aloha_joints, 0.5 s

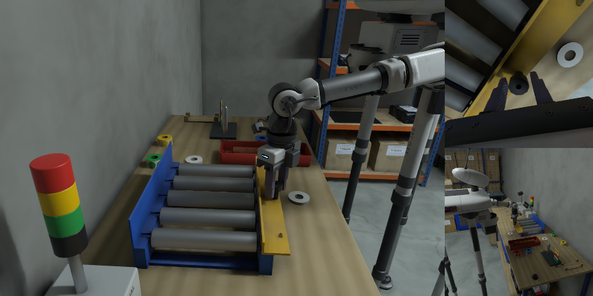R joints -94 109 101 100 73 76 -135, 604 369 90, 1 0 -100, -73 -69 -1, 41. Torso joints 646. Base. Camera 773 1018 500, -5 -91 -42, -100 5 1
[-1.646, 1.902, 1.764, 1.741, 1.269, 1.324, -2.353, 0.37, 0.646, 0.000, 0.000, 0.000]

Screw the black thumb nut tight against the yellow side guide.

[-1.638, 1.932, 1.792, 1.738, 1.235, 1.297, -2.665, 0.01, 0.647, 0.000, 0.000, 0.000]
